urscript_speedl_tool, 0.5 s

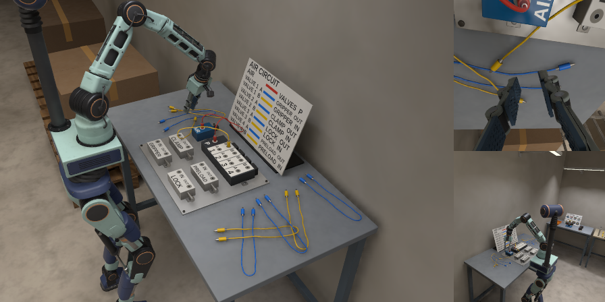R -159 1047 1689, -32 92 22, -59 -1 -81, 30. Base. Camera 1161, 0 61 79, 100 -1 0

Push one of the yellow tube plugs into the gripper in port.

speedl(in_tool([0.024, -0.009, 0.036, 0.59, -0.04, 1.38]), a=5)
rq_move(199)
set_base([0.000, 0.000, 0.000])
